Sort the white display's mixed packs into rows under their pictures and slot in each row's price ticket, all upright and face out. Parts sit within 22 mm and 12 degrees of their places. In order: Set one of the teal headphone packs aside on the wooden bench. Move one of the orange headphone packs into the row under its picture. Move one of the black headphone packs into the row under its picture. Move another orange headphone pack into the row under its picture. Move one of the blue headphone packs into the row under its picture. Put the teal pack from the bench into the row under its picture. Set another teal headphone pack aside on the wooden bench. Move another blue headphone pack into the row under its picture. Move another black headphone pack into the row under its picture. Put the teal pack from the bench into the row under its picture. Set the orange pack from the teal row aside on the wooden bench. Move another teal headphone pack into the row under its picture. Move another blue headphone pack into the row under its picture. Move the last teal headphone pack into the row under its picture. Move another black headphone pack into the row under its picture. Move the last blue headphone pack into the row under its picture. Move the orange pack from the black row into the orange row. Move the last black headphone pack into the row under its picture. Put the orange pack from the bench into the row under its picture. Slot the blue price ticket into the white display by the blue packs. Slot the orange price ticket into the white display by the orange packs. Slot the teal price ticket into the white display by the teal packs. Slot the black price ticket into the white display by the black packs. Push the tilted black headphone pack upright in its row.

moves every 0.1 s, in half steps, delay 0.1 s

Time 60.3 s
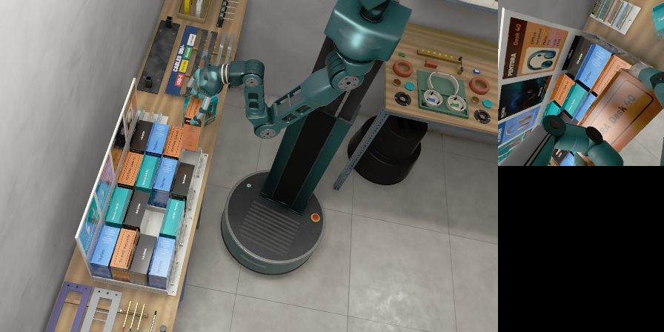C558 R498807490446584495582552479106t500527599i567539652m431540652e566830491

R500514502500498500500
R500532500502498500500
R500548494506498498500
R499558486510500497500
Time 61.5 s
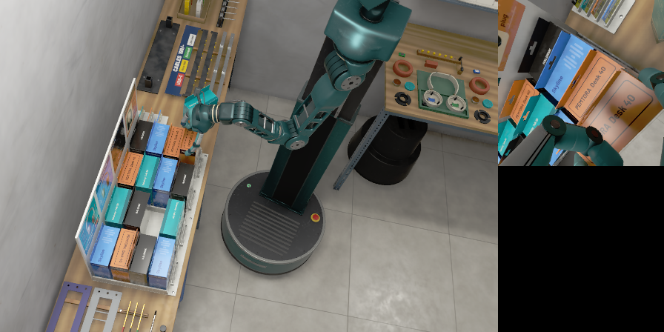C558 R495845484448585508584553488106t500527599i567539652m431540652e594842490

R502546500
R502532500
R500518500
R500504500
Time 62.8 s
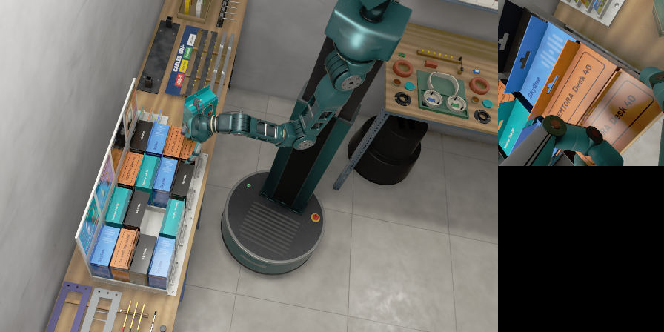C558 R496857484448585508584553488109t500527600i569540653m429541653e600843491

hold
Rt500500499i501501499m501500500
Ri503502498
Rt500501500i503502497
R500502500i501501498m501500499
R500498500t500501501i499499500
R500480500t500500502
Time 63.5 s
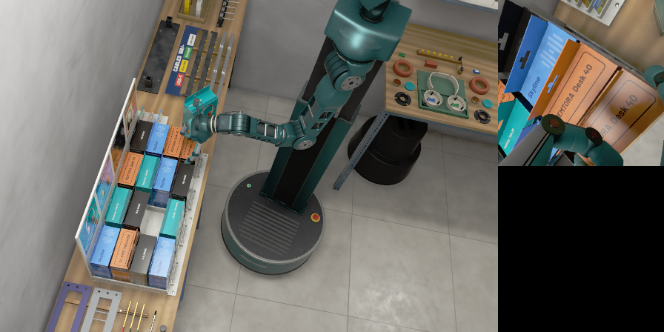C558 R496857484448585508584553488111t500527600i572542651m430541652e600843491

R500458500t500500502i499499501m499500500
R500432494t500500501m501500501
R499418482t500499499i500500501
R498434446t500499499m500500501
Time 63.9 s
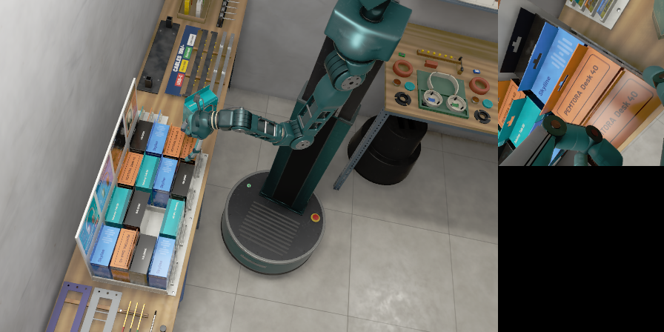C558 R496849484447585508584553488111t500528602i571541652m430541652e596842490

R497466410t500499499
R495488388t500499498m499501500
R494496384t500500498
R494500384t500500499
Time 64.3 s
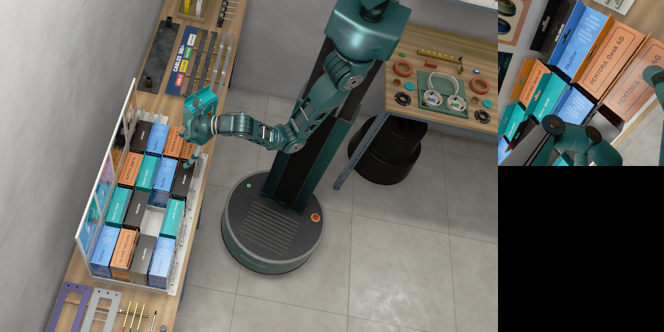C558 R495840471447585508584553488110t500527600i571541652m429541653e588840483

R497500386500498500500
R495500386t500500501
R495500386t500501501
R495500386t500501501
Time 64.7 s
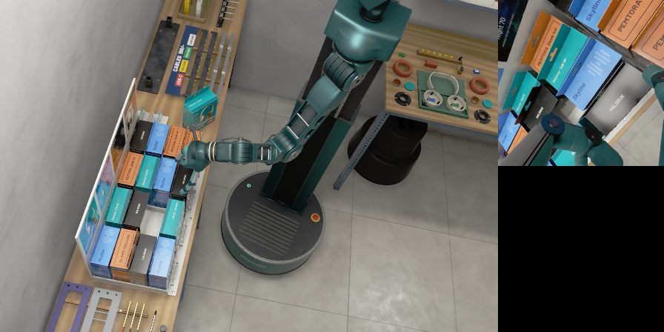C558 R494840443447585508584553488110t500527599i571541652m429541652e583835471

R497500386t500501501
R497500390t500501502
R496500398t500500501
R497500420t500499499
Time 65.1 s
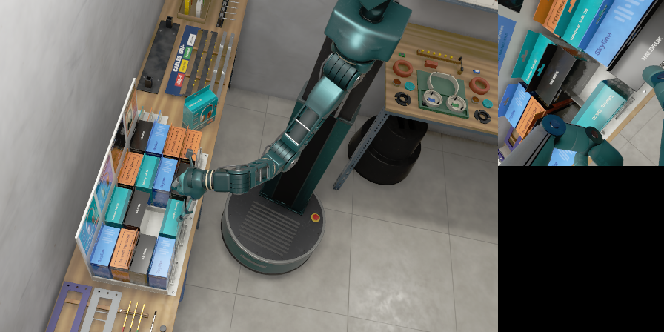C558 R493840419447585508584553488111t500528601i571541652m429541652e578828457

R498498446t500499499
R500498474t500499499
Rt500499498
Rt500500499
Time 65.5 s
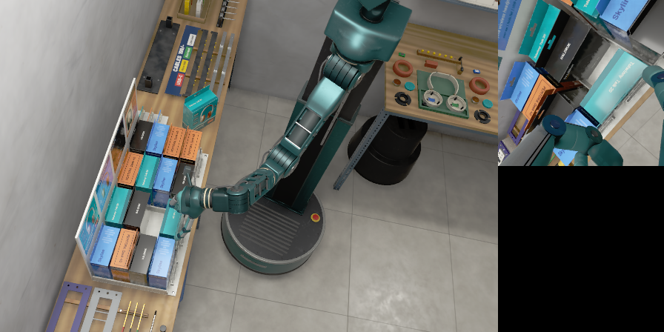C558 R492839407447585508584553488111t500527600i571541652m429541652e576821449

hold
B501500500
B509500500
Rt500500501 B524500500
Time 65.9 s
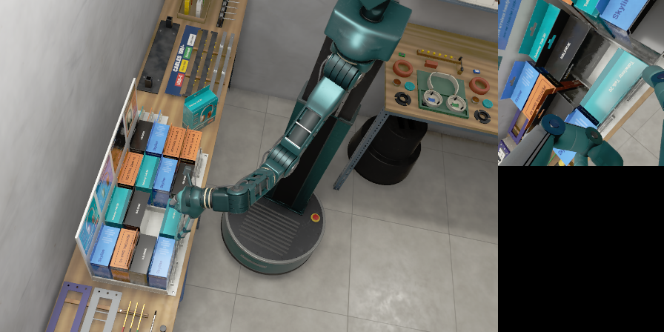C558 R492839407447585508584553488111t500527599i571541652m429541652e576822449

R498504494 B540500500
Rt500501502 B550500500
Rt500501502 B553500500
Rt500501501 B548500500
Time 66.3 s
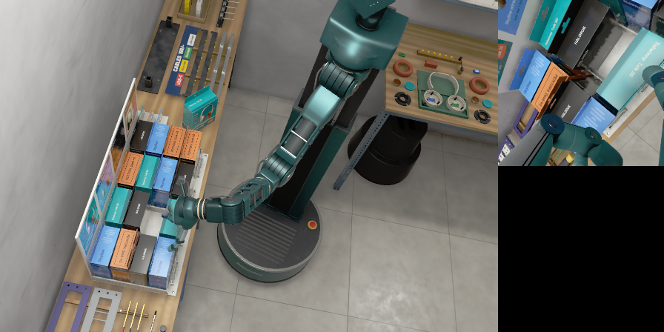C558 R488839398447585507584553488111t500527600i571541652m429541652e570822436

Rt500499499 B537500500
Rt500499499 B521500500
hold
R505492512t500499498
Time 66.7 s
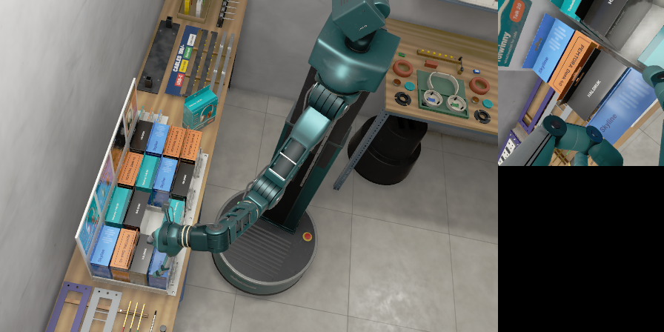C558 R479841377448585508584553489111t500527601i571541652m429541652e563821421

hold
Rt500500499
hold
hold
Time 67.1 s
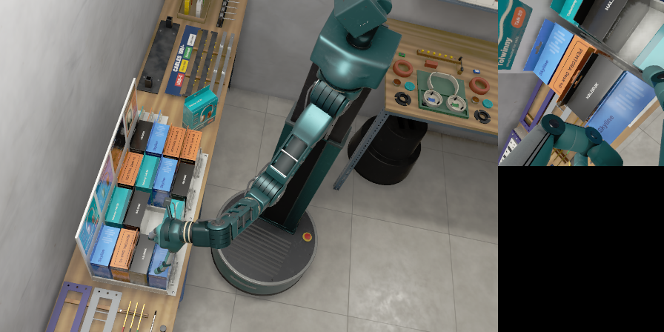C558 R480839380447585507584553488110t500526599i571541652m429541652e564822422

Rt500500501
Rt500501501
Rt500501502
Rt500501502
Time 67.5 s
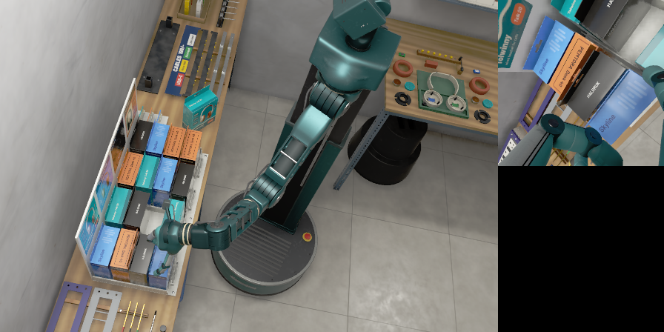C558 R480840379447585508584553488111t500527600i571541652m429541652e564822422

R500502498
R498508496t500499499
R498514496t500499499
R500516496
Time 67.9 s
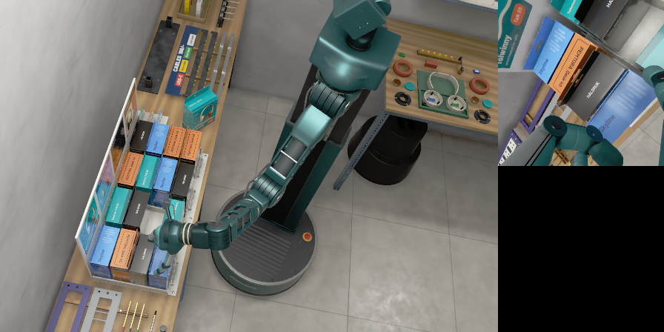C558 R479840379447585508584553488111t500528602i571541652m429541652e564822422

R500516496t500499498
hold
R500504500t500500499
hold
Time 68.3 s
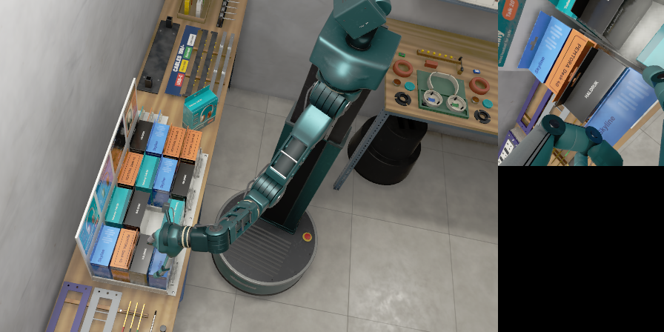C558 R479843378447585508584553488110t500526599i571541652m429541652e564822421

hold
R500510500t500500501
R500524502t500501501
R500536502t500501502
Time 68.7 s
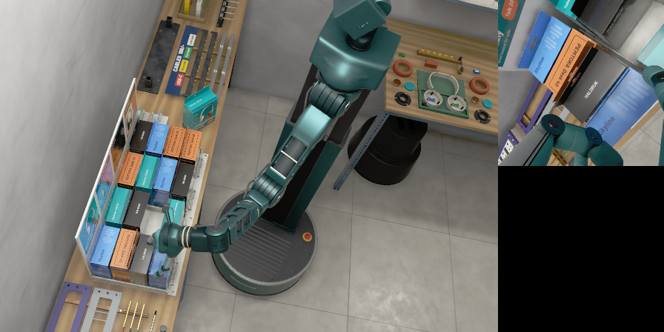C558 R479844378447585508584553488111t500527599i571541652m429541652e564822422

R500540500t500501502
R500536500t500500501
R500528500t500499499
R500514504t500499499
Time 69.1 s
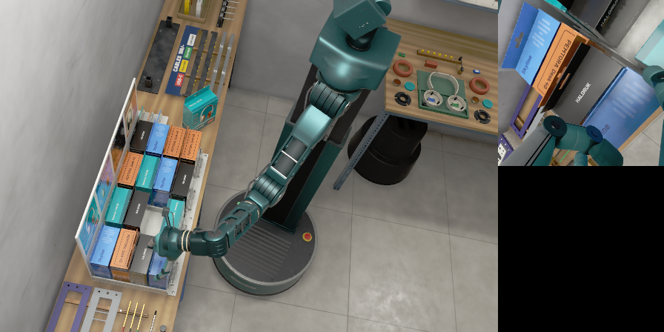C558 R479852378447585508584553488111t500528602i571541652m429541652e565823423

R502506506t500499499
R502504506t500499498i502501500
hold
R498498500t500500499
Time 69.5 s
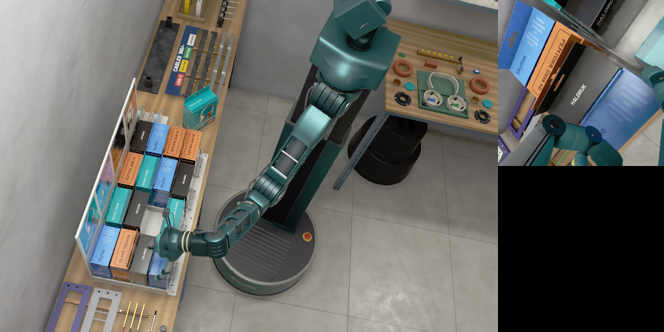C558 R480854379448585508584553489110t500527600i570541653m429541652e565824424

R498498498i502501499
R500504496
R500510498t500501501i500500499
R500514500t500501502i499499500
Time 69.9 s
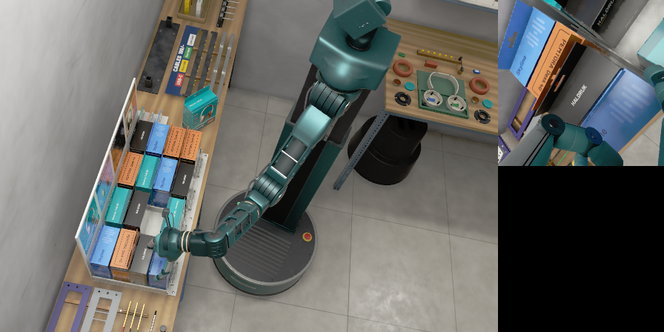C558 R479854379447585508584553488112t500527599i573542652m429541652e565824423

R500514500
Rt500501502
Rt500500501i499499501
Rt500499499i498499502
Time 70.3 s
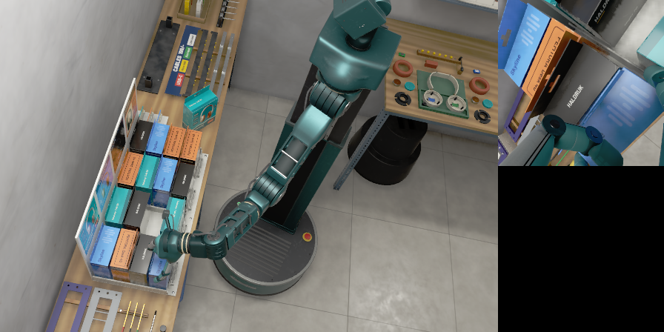C558 R479856379447585508584553488112t500528601i572542652m429541652e565824424

Rt500499499
Rt500499499i496498501m502499500
Rt500499499i501501499
Ri503502498
Rt500500499i503502497m502499500
hold
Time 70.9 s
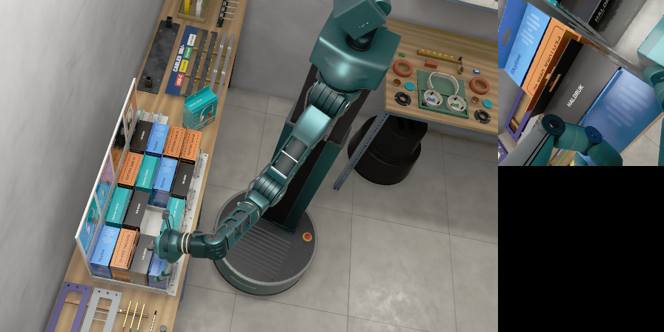C558 R479856379447585508584553488110t500526600i572542652m430540652e565824424

Ri498499500
Rt500501501i495497502m502499500
Ri494497502m503499500
Rt500501501i495497501m503498500
Rt500501502i494497502m505497501
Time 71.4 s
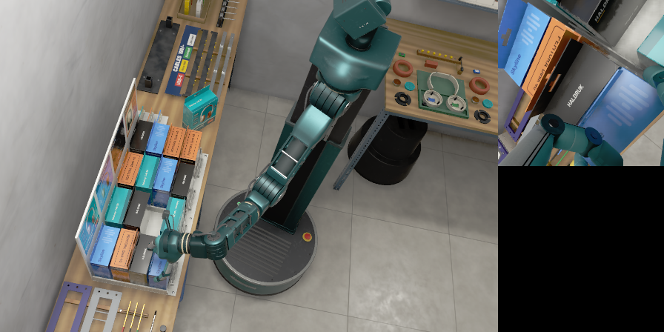C558 R479856379447585508584553488109t500527600i571541651m431540652e565824424

R500500500t500500501i493496502m507496502
Rt500499499i491495503m508495503
Rt500499500i491495503
R500496500t500499499i491495503
R500482500t500499499m509495503
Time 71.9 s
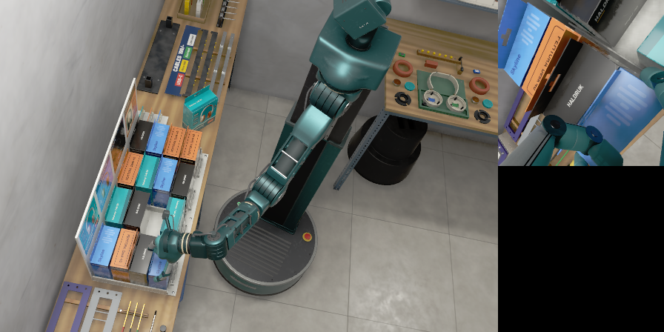C558 R479856379447585508584553488107t500527601i569540652m432539652e565824424

R500460500
R500428500
R502404502
R502390500
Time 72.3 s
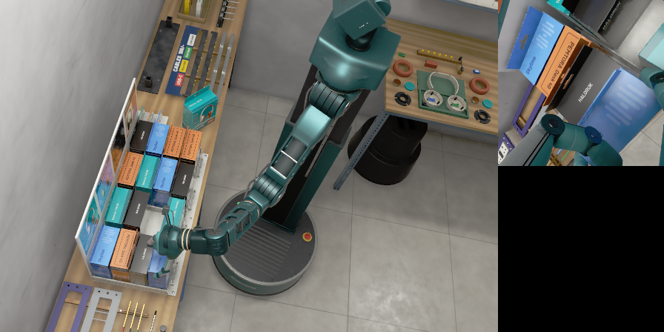C558 R479846379447585508584553488106t500526599i568540652m432539653e565823423

R500388500
R500392500
R500396502
R500400502
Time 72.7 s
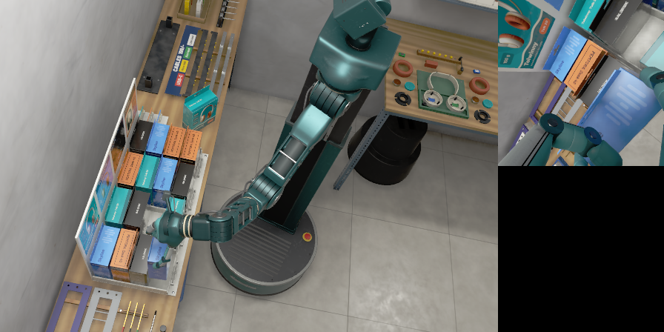C558 R479823379447585507584553489106t500526599i569540652m432539653e561817418

R497404512
R490430545
R481460582500502498500
R477484606
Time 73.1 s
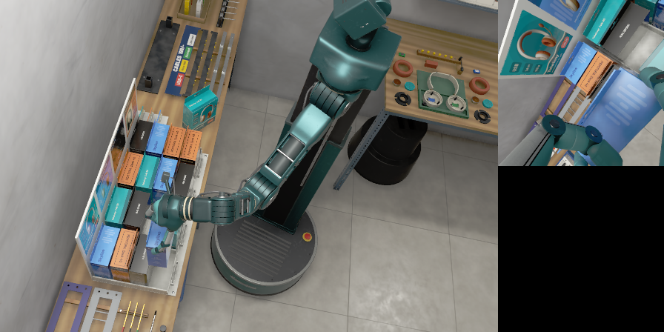C558 R478806385447585508584553488106t500526600i568540653m432539653e556811415

R473494615500504500500
R475500612
R478502600500502500500
R486512571
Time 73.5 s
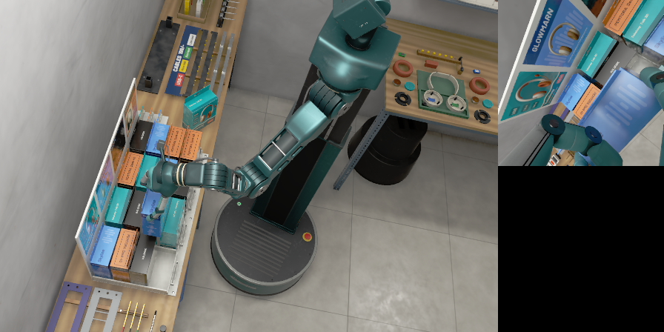C558 R472805408448585508584553487106t500526599i569540652m432539653e551816426

R491522541500502500500
R497518516
hold
hold
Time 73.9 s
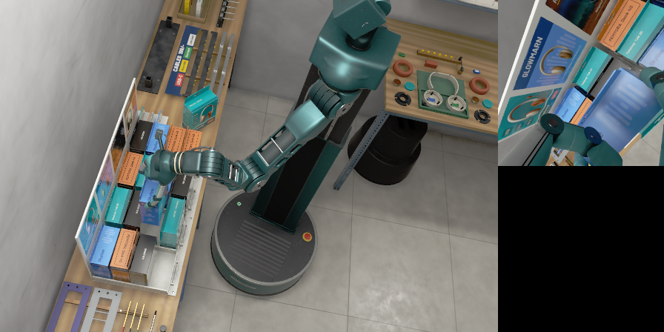C558 R471809416448585509584553486106t500526599i569540652m432539653e550820433

hold
R500512500500502500500
R498526502
R500542500500502498500
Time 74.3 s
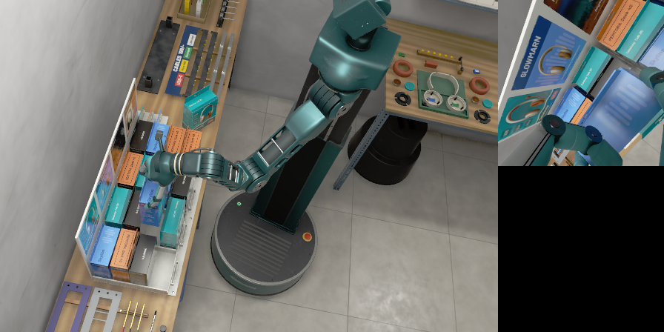C558 R471810416448585509583553486106t500526600i569540652m432539653e551820433

R500548500
R502544500
R500532500
R500518500
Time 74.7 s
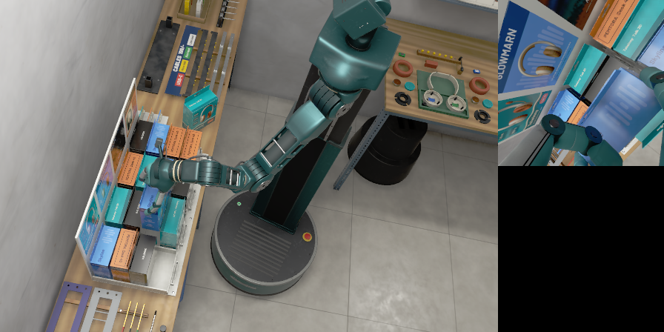C558 R471820416448585509584552485106t500526599i569540652m432539653e555824435

hold
hold
R502498500
hold
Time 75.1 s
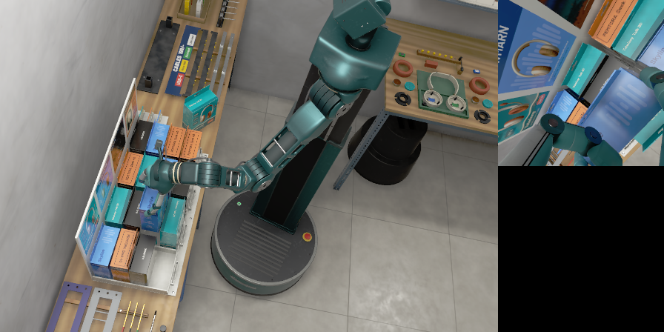C558 R470821416448585509584553485106t500526599i569540652m432539653e556825436

hold
hold
R502498500
hold
